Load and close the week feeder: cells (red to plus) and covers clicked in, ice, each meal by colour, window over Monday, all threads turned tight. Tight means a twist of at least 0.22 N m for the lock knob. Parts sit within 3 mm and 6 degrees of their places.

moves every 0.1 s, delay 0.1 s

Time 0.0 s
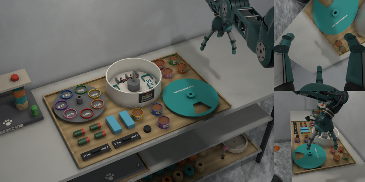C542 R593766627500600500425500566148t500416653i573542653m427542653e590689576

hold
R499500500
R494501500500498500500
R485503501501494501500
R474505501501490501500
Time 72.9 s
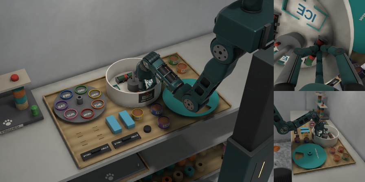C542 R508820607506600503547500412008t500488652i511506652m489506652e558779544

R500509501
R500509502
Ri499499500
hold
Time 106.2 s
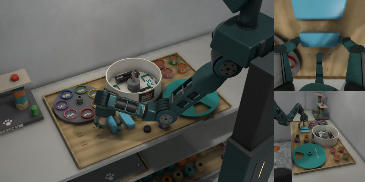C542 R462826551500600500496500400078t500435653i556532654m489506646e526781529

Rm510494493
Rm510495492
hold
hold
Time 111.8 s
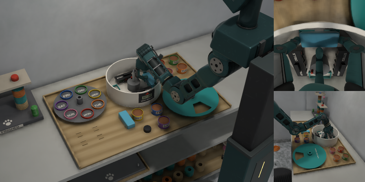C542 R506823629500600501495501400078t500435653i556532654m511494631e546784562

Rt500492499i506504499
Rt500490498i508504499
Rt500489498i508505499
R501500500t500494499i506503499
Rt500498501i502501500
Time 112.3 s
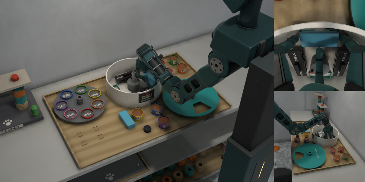C542 R506823629500600501495501400091t500425651i563536653m511494631e546784562

R500501500i499500500
hold
hold
hold
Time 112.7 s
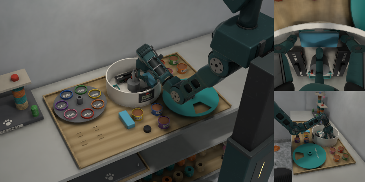C542 R506823629500600501495501400092t500424652i563537653m511494631e546784562

R500492500t500515501i489494500m463521521
R500481500t500510500i494497499m434538522
R500465499t500501500i501501499m440535518
R495454494499499501500m441534502
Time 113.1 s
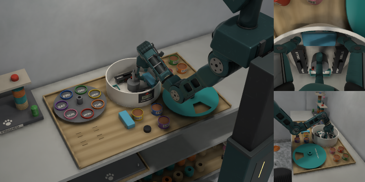C542 R507816629500600501494501400096t500434653i555532653m467519655e545783563

R490450482499498501500i508505499m454526491
R485453468500498502500t500494499i507504499m459523487
R479462454500497503500m464521486
R477474448499497502500t500499500i501501500m486508494
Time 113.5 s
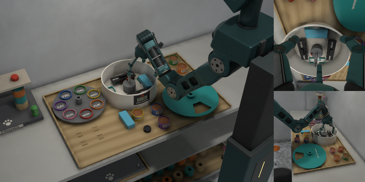C542 R502797617496600501497501400141t500427652i563536652m422545646e540780563

R478485446499495502500m511494505
R478493446498492503500t500501500m518489508
R478500444498489503500m516491506
R478505444498487502500
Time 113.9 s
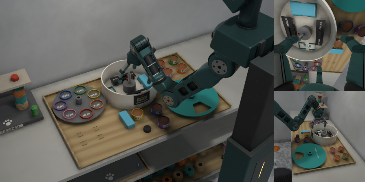C542 R492793594492600499508500400132t500428652i563536652m434538651e536783552

R478509444498487502500m504498501
R479513447498489502500
R481522453497496502500
R484531460497505502500
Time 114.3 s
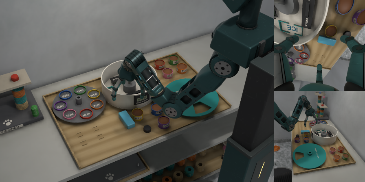C542 R483797573490599496522498403129t500428652i563536652m437536652e536786543

R488538469497513501500
R492540478497518500500
R496541484494515498500
R499542491491510496500t500514504
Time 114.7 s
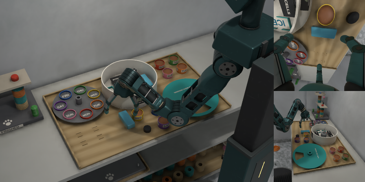C542 R477808560484599503502504400141t500409646i563536652m437536652e539789532

R496503505499500499500t500523508
R498500507497498499500t500531510
Rt500518505
Rt500499500
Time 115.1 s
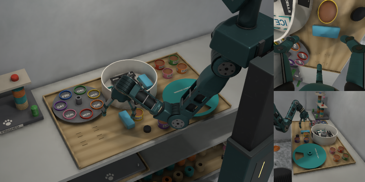C542 R476810562485599508501508400126t500432654i563536652m437536652e540790531

Rt500494499
Rt500495498
Rt500499499
R499500501
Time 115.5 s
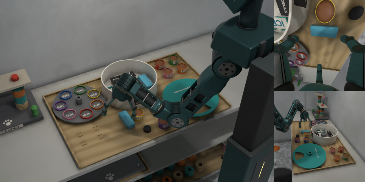C542 R476809561484599504501504400128t500429653i563536652m437536652e539789532

hold
hold
hold
hold
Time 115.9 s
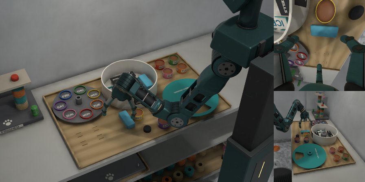C542 R476809561484599504500504400128t500429652i563536652m437536652e539789532

hold
hold
hold
R502506498498502498500
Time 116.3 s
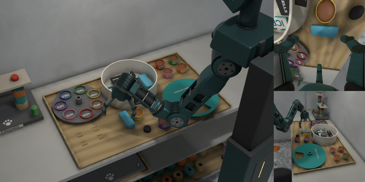C542 R476809561484599504501504400128t500429652i563536652m437536652e539789532

R503514496495503495500
R503526495494504494500
R502535494494504494500
R502532496496503496500
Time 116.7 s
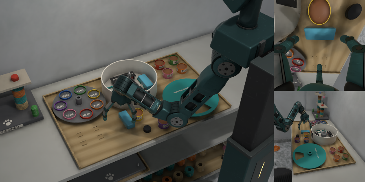C542 R477817559491600497496497400128t500429652i563536652m437536652e539789532

R501523499
R501513500
R500506500
R499502499
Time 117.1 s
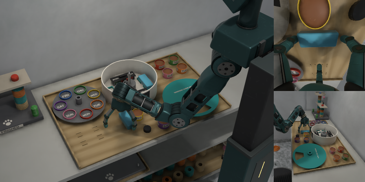C542 R477826558493600495494495400128t500429652i563536652m437536652e541790532

hold
hold
hold
Rt500510501i488493502
hold
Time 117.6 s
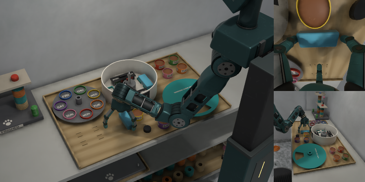C542 R477826558493600495494495400128t500429652i563536652m437536652e541790532

Rt500511501i489494501
Rt500509500i490494500
Rt500510500i488493501
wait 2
Ri487493501
hold
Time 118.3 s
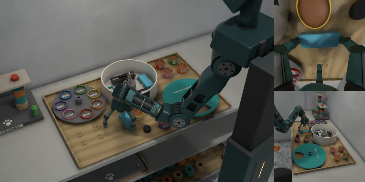C542 R477826558493600495494495400118t500436653i556532654m437536652e541790532

hold
R500491500500499500500
R500480501500497500500
R499464504501493500500
R497452508501487500500
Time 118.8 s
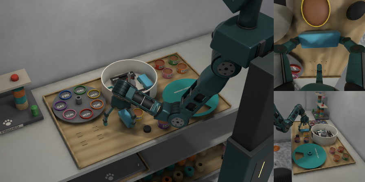C542 R477818559494600495499495400118t500436653i556532654m437536652e539789533

R494447514502480500500
R492450520502477499500
R487460529502483498500
R483472537502494497500
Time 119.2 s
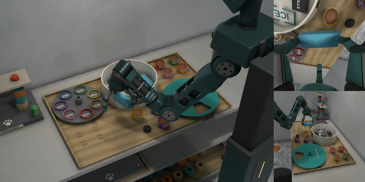C542 R473797567496600496527497404118t500436653i556532654m437536652e529782539

R480485546502507497500
R477495552502516496500
R476501554502519496500
R476504552503519497500
